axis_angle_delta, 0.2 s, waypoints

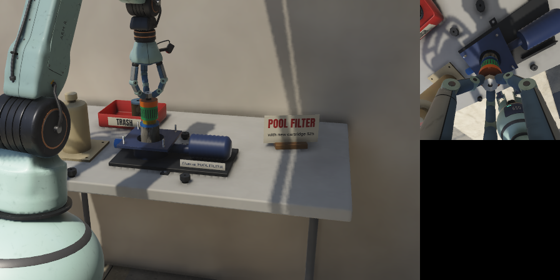R 452 42 960, -1 0 -100, -75 -66 1, 21, tips 0 -19 145, 18 8 144, -14 10 146. Base. Camera -736 -735 1389, 83 41 -38, 44 -90 -1

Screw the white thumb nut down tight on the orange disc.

position: 0.2 -0.1 0.1; rotation: 0.00 0.00 -1.00 7.5; gripper: 0.6; thumb: 0.0 2.2 -1.2; index: -2.7 -1.0 -1.7; middle: 2.4 -2.4 -2.1
base: 0.0 0.0 0.0
